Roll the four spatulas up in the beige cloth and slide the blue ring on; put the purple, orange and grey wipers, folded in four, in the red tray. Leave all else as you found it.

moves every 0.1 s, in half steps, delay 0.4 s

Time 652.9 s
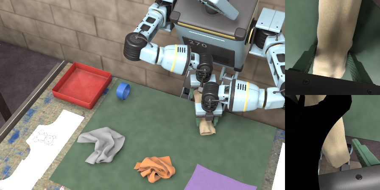C549 R562823525500600500400500500079e487755540 L564828487500600500600500500064e641768477

R461474530500480500500e461480524
R460476531500480500508e458482527
R460474531500478500500e456484530
R464476530500480500500e460488528
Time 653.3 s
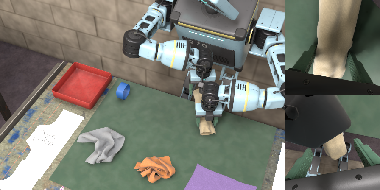C549 R561817527500600500400500496086e485751541 L564828487500600500600500500064e641768477

R478488518501488501500e481494515
Re497496503
R501500499
hold
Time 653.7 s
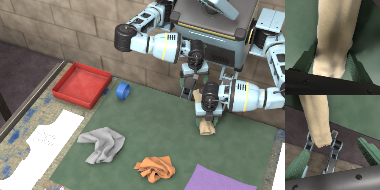C549 R552811534501600500402501480101e476748547 L564828487500600500600500500064e641768477

hold
hold
R460492499499486499500
R419484496499474499500
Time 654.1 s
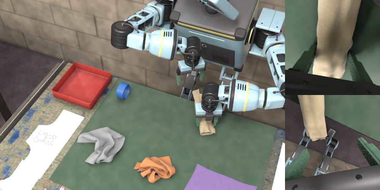C549 R550809536500600501403500475101e474746549 L564828487500600500600500500064e641768477

R405480496500470500500
R405480496500468500500 L499500501
R408480496500468500500
R409482495500468500500e449502572
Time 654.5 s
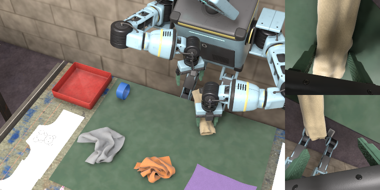C549 R546808535500600500404500471101e470747552 L564828487500600500600500500064e641768477

R406482495500468503500e454500572
R408484496499470501500e463504569
R409494497500472500500
R414504501500474500500
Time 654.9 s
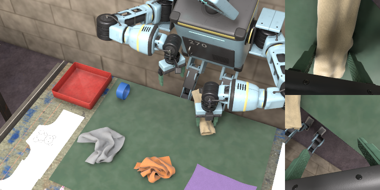C549 R528804535501600500412501452101e455748568 L564828487500600500600500500064e641768477

R414510501499474501500
R415510503499474501500
R415510503500476503500
R415510503500476503500
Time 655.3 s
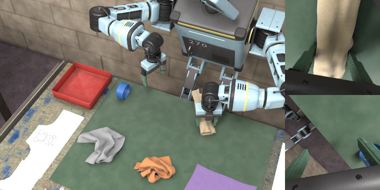C549 R505801534501600501428501431101e445750584 L564828487500600500600500500064e641768477

R414510501500474500500e490504548
R419510501500476500500
R452506502499486501500
hold
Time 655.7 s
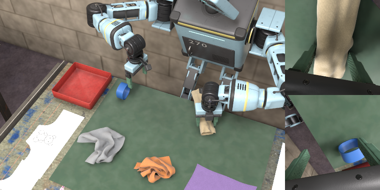C549 R486803534500600501443501418101e441754597 L564828487500600500600500500064e641768477

hold
hold
hold
L500498500500500500507
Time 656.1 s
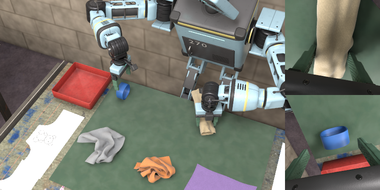C549 R470805535500600501457501410101e439756605 L564828487500600500600500500064e641768477

L500496500500500500514
L500496500
R500502500 L500492500
R498514496 L500478497
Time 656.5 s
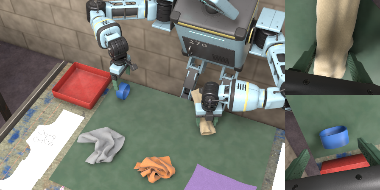C549 R470805535500600501457500410101e439756606 L564828487500600500600500500064e641768477

R497528494 L500464494
R497534494 L500458494
R498534493 L500462494500500500483
R498530496 L501478487500498500500
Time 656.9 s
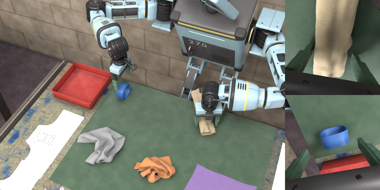C549 R470805535500600500457500410101e439756606 L564827487500600500600500500078e641767477

R500526500 L501494479500496500467
R500524500 L498502476500494500500
R500524500 L498504476500494500479
R500524500 L499504477500496500500
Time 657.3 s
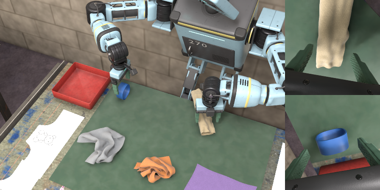C549 R469812533500600500457500410101e439758604 L564818486500600500600500500078e641764477

R500524500 L499504477500496500481
R500524500 L499504477500494500500e500494500
R500522500500500500493 L499504477
R500514500 L500510486500498500500
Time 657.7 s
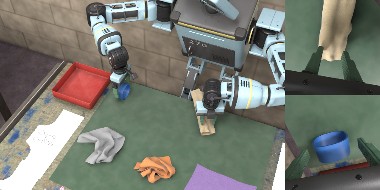C549 R469817533500600501457500410101e439761604 L564818481500600500600500504031e641763477

R500506500500500500489 L500518497
L500520500
R500500500500500500493 L500520500
L500522500
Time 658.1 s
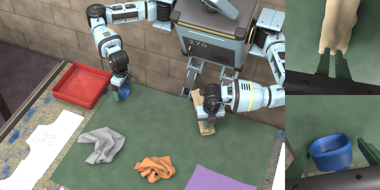C549 R469823533500600500457500410098e439762604 L564818476500600500600500507012e641763477

L500520500
L500514500
L500508500
L501506501
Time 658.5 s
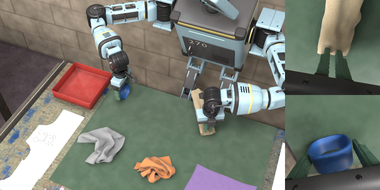C549 R469823533500600500457500410080e439763604 L564823476500600500600500508012e641765477

L500506503
L500506500
L500506500
hold
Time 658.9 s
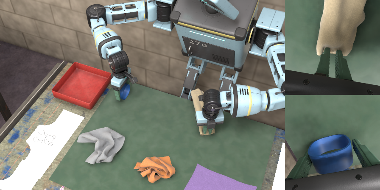C549 R469823533500600500457500410080e439763604 L564826476500600500600500508012e641767477

hold
hold
R500500500500500500496
hold
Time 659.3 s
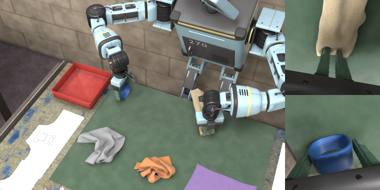C549 R469823533500600500457500410080e439763604 L564827476500600500600500508012e641768477

hold
hold
R500500500500500500496
hold
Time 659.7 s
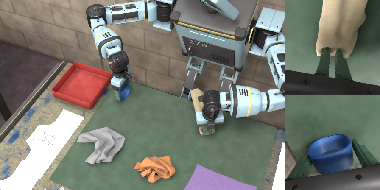C549 R469823533500600500457500410079e439763604 L564827476500600500600500508012e641768477

R500500500500500500496
hold
R500500500500500500496
R500500500500500500505
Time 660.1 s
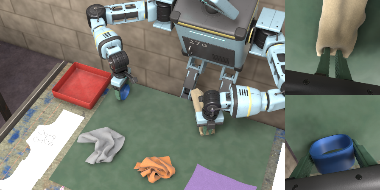C549 R469823533500600500457500410074e439763604 L564827476500600500600500508012e641768477

hold
hold
hold
hold
R504488504
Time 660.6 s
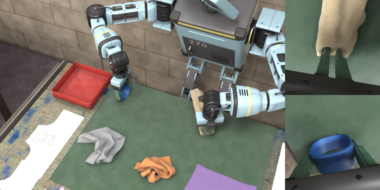C549 R469823533500600500457500410073e439763604 L564827476500600500600500508012e641768477

R509478508
R509474508
R514474508500502500500
R542482514501512499500
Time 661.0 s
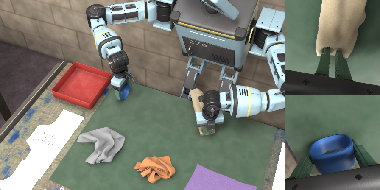C549 R469823533500600500457500410073e439763604 L564827476500600500600500508012e641768477

R572492523501524499500e504490481
R584496527501528501500
R584492527500528500500
R586492528501528499500
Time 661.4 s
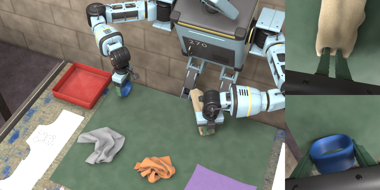C549 R472818535500600500456500410073e439761605 L564827476500600500600500508012e641768477

R584494527501528499500
R584496527501528499500
R584498527501528499500e521488440
R578506519500528500500e523494434
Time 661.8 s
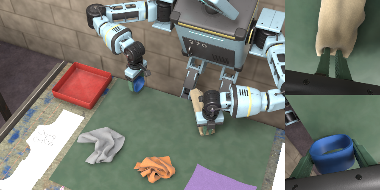C549 R489816541499600500439500420073e440760600 L564827476500600500600500508012e641768477

R574514509500528500500e529504428
R571520506501528499500
R571520506501528499500
R571520506500528500500
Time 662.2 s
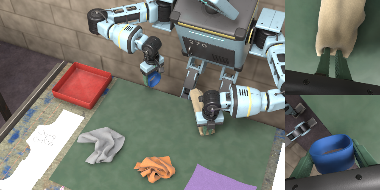C549 R508816547500600501424500435073e443758588 L564827476500600500600500508012e641768477

R572520505500528500500
R574520506499530499500
R569518505499528499500
R557514504501520499500
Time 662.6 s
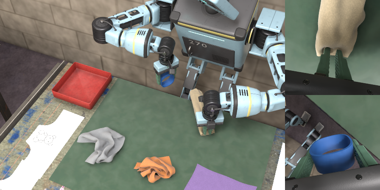C549 R524819548500600501412500453073e450760572 L564827476500600500600500508012e641768477

R544512506501514499500
R538510503500512500500
R538510503500510500500e540504469
R540510504500510500500
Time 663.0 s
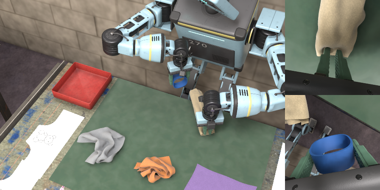C549 R540824550500600500404500473073e463764556 L564827476500600500600500508012e641768477

R538508503500510500500
R538508503500510500500
R535510503499510499500
R521506501
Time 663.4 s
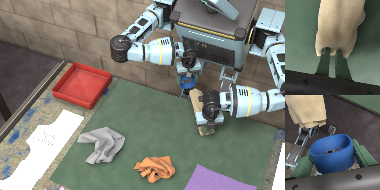C549 R549826551500600501401500483073e472767549 L564827476500600500600500508012e641768477

hold
R500500500
hold
hold
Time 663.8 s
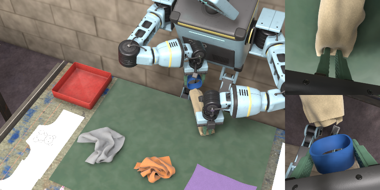C549 R558828551500600500400500491073e481769543 L564827476500600500600500508012e641768477

R503500494501508501500
R507502484501520501500
R508504480500526500500
R509504478500528500500
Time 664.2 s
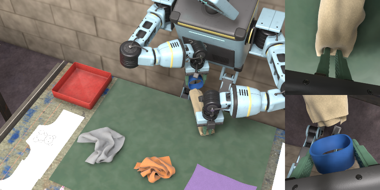C549 R559829551501600500400501491073e481769543 L564827476500600500600500508012e641768477

R508504480500522500500
R504502484
R502500486499504499500
R502498486
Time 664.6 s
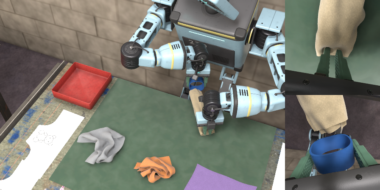C549 R560829548500600500400500507073e482770542 L564827476500600500600500508012e641768477

R501500487500504500500
R501500487
R497500489500500500500
R490500493500494500500
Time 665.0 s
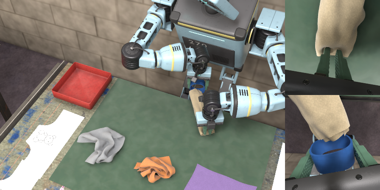C549 R561830544501600500401501515073e483771542 L564827476500600500600500508012e641768477

R484500496500492500500
R484500496500490500500
R490500493500488500500
R498500487500486500500
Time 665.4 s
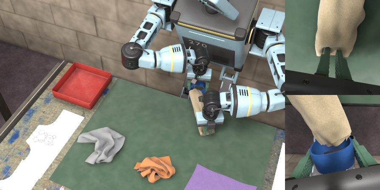C549 R561830542501600500401501516073e483771542 L564827476500600500600500508012e641768477

R502500483500484500500
R502500483500482500500
R504500484500484500500
R505500486500490500500
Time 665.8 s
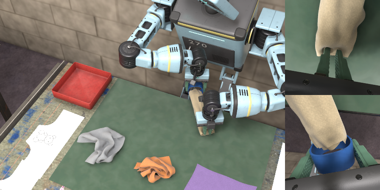C549 R558830540501600500400501507073e480770543 L564827476500600500600500508012e641768477

R505500486500494500500
R505500486500494500500
R504500490
hold
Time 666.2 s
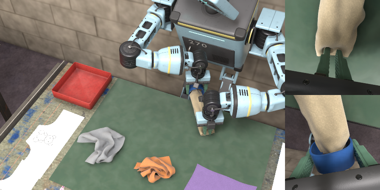C549 R559830537500600501400501495073e481770543 L564827476500600500600500508012e641768477

hold
hold
hold
R496498499
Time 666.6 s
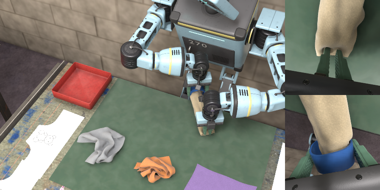C549 R560830534500600501400500492073e482770542 L564827476500600500600500508012e641768477

R491498497
R494496492e496490502
R498494487
R501492484
R502494486
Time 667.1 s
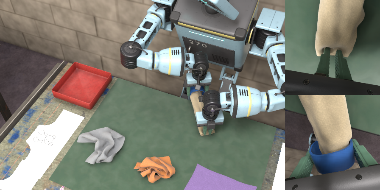C549 R559829534500600501400500492073e482770542 L564827476500600500600500508012e641768477

R501496493
R500498497
hold
hold
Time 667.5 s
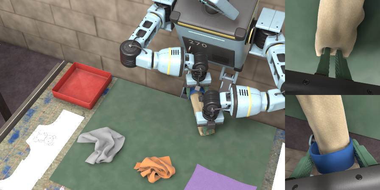C549 R559828532500600501400500492073e482768542 L564827476500600500600500508012e641768477

hold
R500494497
R501488496
R503484494
R503486494
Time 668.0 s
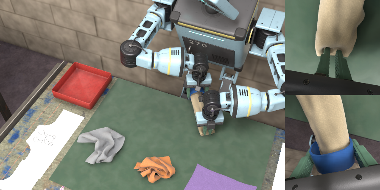C549 R559828531500600501400500492073e482768542 L564827476500600500600500508012e641768477

R501488496
R500488497
R501488499
R501490496
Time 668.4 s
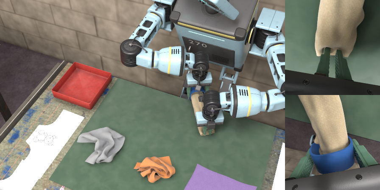C549 R559825530500600501400500492073e482766542 L564827476500600500600500508012e641768477

R502494489
R502498483
R501500482
R501500482
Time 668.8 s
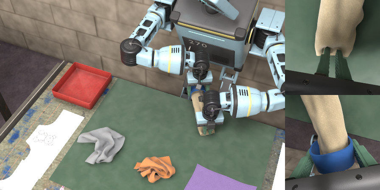C549 R559823529500600501400500492073e482765542 L564827476500600500600500508012e641768477

R501498482
R502498483
R501500490
R500500497
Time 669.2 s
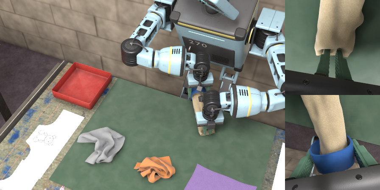C549 R559822526500600501400500492073e483765541 L564827476500600500600500508012e641768477

hold
hold
R501500490
R502500483
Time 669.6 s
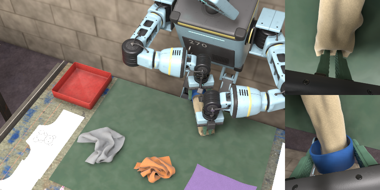C549 R560822523500600501400500492073e484765541 L564827476500600500600500508012e641768477

R502500480
R502500480499500499500
R502500480
R502498480
R502498480
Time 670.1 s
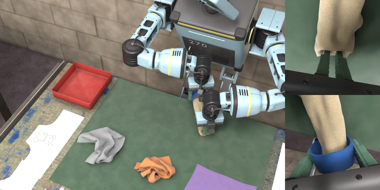C549 R560822521500600501400500492073e485765540 L564827476500600500600500508012e641768477

R504500481
R502500489
hold
hold
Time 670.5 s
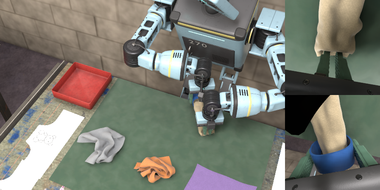C549 R560822516501600501400501492073e486765540 L564827476500600500600500508012e641768477

R498500496
R500500492
R501500490
R501500493
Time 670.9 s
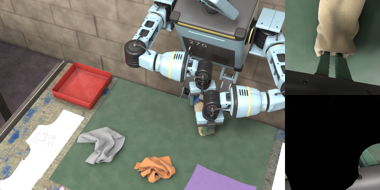C549 R561822514501600501400501492073e487765539 L564827476500600500600500508012e641768477

R501500493
R501500493
R501500496
hold
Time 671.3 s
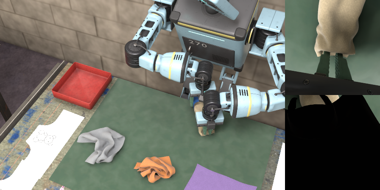C549 R561822512501600501400501492073e488765539 L564827476500600500600500508012e641768477

hold
hold
R500498494
R500498492
R501500490
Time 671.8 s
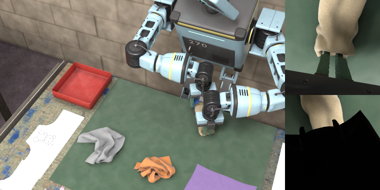C549 R561823511501600501400501492073e488765539 L564827476500600500600500508012e641768477

R501500490e506492497
R501500490
R500498489
R500498489
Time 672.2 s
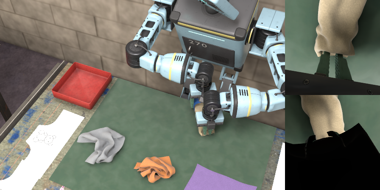C549 R561822510501600501400501492073e489765539 L564827476500600500600500508012e641768477

R501500490
R501500490
R501500490
hold
